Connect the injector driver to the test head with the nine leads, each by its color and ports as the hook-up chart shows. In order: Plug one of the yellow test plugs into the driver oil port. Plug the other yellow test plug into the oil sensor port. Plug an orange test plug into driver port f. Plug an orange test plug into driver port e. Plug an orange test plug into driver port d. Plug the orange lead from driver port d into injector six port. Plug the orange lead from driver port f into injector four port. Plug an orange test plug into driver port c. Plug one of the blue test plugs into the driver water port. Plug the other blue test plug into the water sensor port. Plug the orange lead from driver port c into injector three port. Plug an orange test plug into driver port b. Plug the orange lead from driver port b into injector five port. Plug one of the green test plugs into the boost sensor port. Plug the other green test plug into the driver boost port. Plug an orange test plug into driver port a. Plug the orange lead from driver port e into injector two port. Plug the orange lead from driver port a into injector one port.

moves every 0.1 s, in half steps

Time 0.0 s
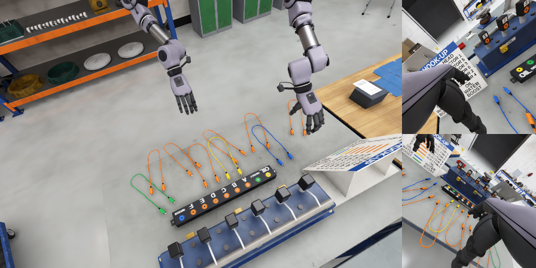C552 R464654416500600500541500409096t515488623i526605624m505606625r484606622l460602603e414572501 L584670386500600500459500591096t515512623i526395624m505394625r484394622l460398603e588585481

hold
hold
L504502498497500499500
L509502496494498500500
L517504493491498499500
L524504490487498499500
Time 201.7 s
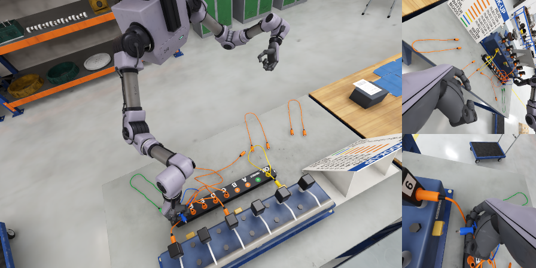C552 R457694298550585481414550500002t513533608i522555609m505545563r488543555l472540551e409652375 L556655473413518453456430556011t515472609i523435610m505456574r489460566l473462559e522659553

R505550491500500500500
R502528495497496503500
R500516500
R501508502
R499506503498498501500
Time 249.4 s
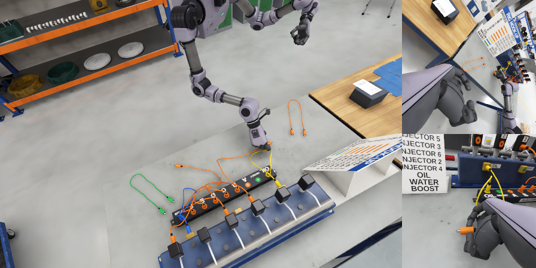C552 R557716389546589502494506400000t513534608i522555609m505543565r488541557l473538553e475677468 L611655524414518453455430555011t515472609i523435610m505456574r489460566l473462559e576659604

R458398472500512496500t504511495i499489494m500501498l500501498
R436410455504520494500t504513494i499488493r500501499
R417428443507530497500i499487493l500501499
R409444435513536499500t505514493i499486492m500501499l500501500
R405456435515542500500m500501500
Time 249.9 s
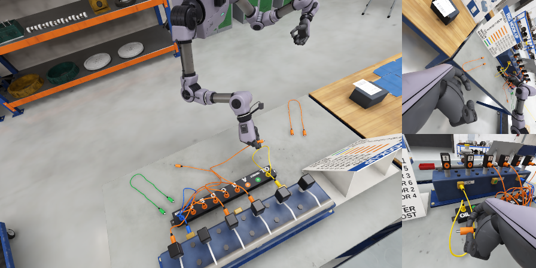C552 R539694377549587497473512404002t513533608i522555609m505544563r488543556l472540551e460672453 L611655523414518453455430555011t515472609i523435610m505456574r489460566l473462559e576659604

R402464434516546502500t505514494i499487493l500501500
R401468437517550504500t504513494i499488493
R399466437516554507500t504512494
R399468442514554507500t504512495i499489494
R397468443511558506500t504511495i499490494
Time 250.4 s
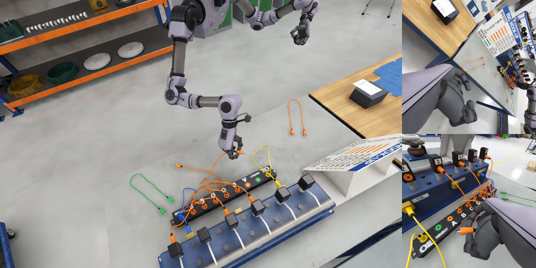C552 R513686360543590487433522429002t513533608i522555610m505545563r488543556l472540551e445656433 L611655523414518452455430555011t515472609i523435610m505456574r489460566l473462559e576659604

R395468443509562505500
R397466447509564505500t504510495
R397466449506566504500
R396466451503568501500
R403468457501564502500
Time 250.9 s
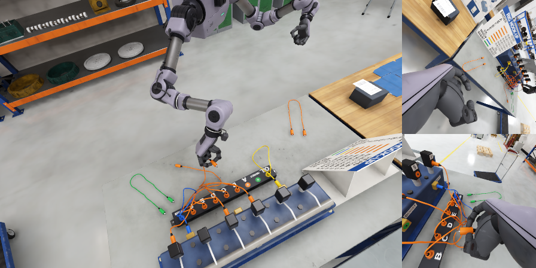C552 R485677345528592471405523481003t513533608i522555610m505545563r488543556l472540551e436637420 L611655523414518452455430555011t515472609i523435610m505456574r489460566l473462559e576659604

R423472469498552501500
R451482481498534501500t503512495
R477492492i499489494
R496498500500504500500t503509497i499492496
Rt503505498i500495497
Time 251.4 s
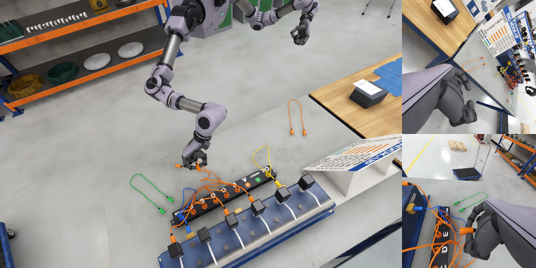C552 R473673340519591464403523507003t513533608i522555610m505545563r488543556l472540551e434630417 L611655523414518453455430555011t515472609i523435610m505456574r489460566l473462559e576659604

hold
R500500500501500502500r500500501
Rl500500501
hold
Rt502507497i500494497
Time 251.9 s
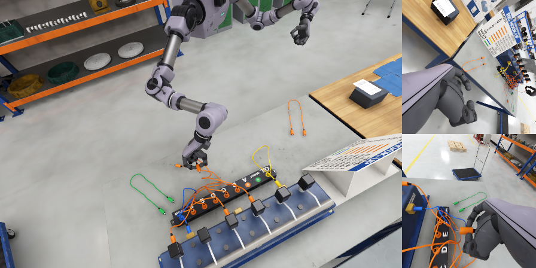C552 R473673340519592465403522507004t514532609i522555610m505545563r488543556l472540551e435631417 L611655523414518453455430555011t515472609i523435610m505456574r489460566l473462559e576659604

Rr500500499 B500499500
Rl500500499 B499492503
Ri499493496 B496479509
B493465515
Rt501507497 B490453519
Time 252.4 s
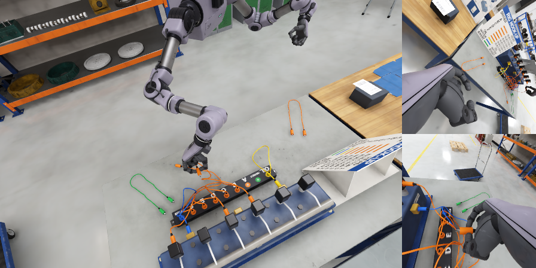C552 R473673334519592465403523505003t514532609i522555610m505545563r488543555l472540551e432631410 L606655521415518451454430554011t515472609i523435610m505456574r489460566l473462559e569659600

R496498495 B489445522
B488440524
B488440524
B489443523
B490450521
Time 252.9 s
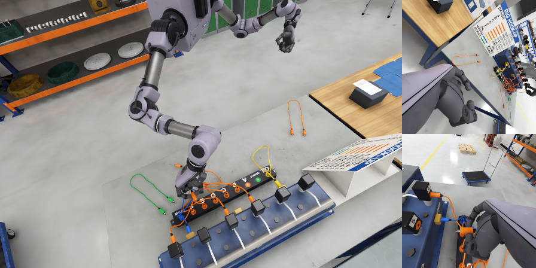C552 R469673309522592467403522497003t513532608i522555610m505545563r488543555l472540551e423631382 L586656507420518443449430550011t515472609i523435610m505456574r489460566l473462559e543659583

B492459517
B494472512
B497485507
hold
hold
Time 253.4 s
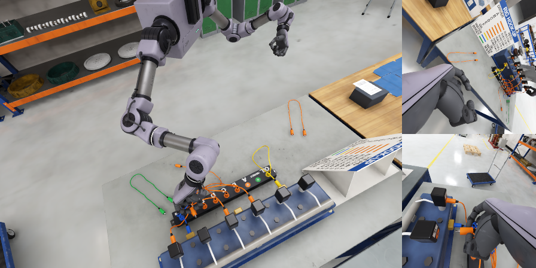C552 R469673299524592468403522493003t513532608i522555610m505545563r488543555l472540551e420631369 L578656501422518440447430548011t515472609i523435610m505456574r489460566l473462559e532659575

hold
hold
hold
hold
R501498502
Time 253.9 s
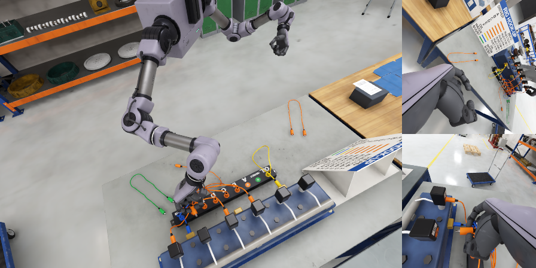C552 R469673299524592468403523493003t513532608i522555610m505545563r488543555l472540551e420631370 L578655501422518440447430548011t515472609i523435610m505456574r489460566l473462559e532659575

R499492507
R497490510
R501510491
R508532473499500498500
R514538475t502508497
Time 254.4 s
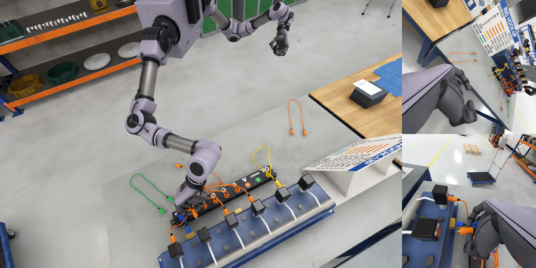C552 R470676297524591468403523493003t513532608i522555610m505545563r488543555l472540551e423634371 L578655501422518440447430548011t515472609i523435610m505456574r489460566l473462559e532659575

R512528482500500500500t502509496i499492495
R506516489t502510496i499490494
R504508494t503512496i499489494
Rt502508497i499493496
Rt503507498i500494497
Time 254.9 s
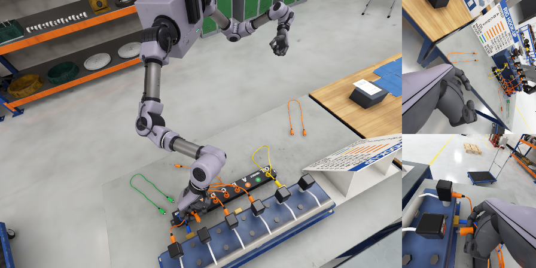C552 R471679295524592468403523493003t512533609i522555610m505545563r488543555l472540551e430640373 L578655501422518440447430548011t515472609i523435610m505456574r489460566l473462559e532659575

hold
Rt503506498
hold
Rt502506497i500494497
hold
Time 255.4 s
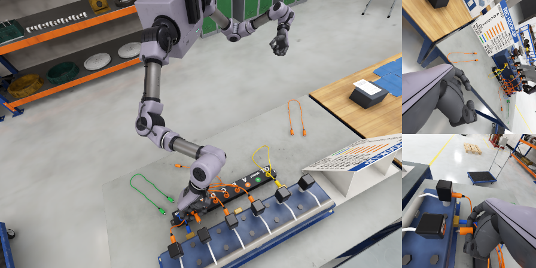C552 R471679295524591468403523493003t513532609i522555610m505545563r488543555l472540551e430640373 L578655501422518440447430548011t515472609i523435610m505456574r489460566l473462559e532659575

R503500492496504500500i500495497
R507498484493508499500r500500501
R511498480493510499500i500494497
R510498481493508499500
R508500484495506498500t502507498
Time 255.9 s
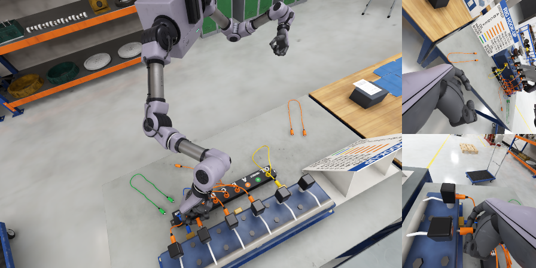C552 R473678290523589461403524498003t513532609i522555610m505545563r488543556l472540551e436642373 L578655501422518440447430548011t515472609i523435610m505456574r489460566l473462559e532659575

R506500487497504499500t502508497i500493496
R506498487500508500500t502511496i499490494
R506498487501512502500t502511495
R507496486501516502500t503512495i499489493r500500499
R509496485503516501500t505513494i499487492
